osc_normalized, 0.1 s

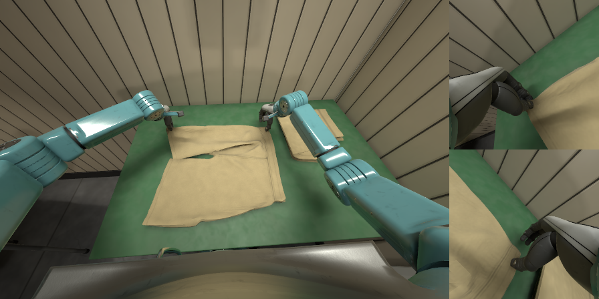R 639 -228 42, 0 0 -100, 99 14 0, 46, tips 15 16 125, 21 77 125, 4 78 125. L 631 206 65, 0 0 -100, -98 -21 0, 0, tips 15 -35 124, 21 -47 125, 5 -47 125. Base. Head -4 54. Camera 142 -5 550, 58 -4 -81, -7 -100 0

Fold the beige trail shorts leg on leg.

[0.000, -0.001, -0.039, 0.000, 0.000, 0.000, 0.04, 0.000, 0.000, 0.000, 0.000, 0.000, 0.000, 0.000, 0.000, 0.000, 0.000, 0.000, 0.000, 0.000, 0.000, 0.000, 1.00, 0.000, 0.000, 0.000, 0.000, 0.000, 0.000, 0.000, 0.000, 0.000, 0.000, 0.000, 0.000, 0.000, 0.000]
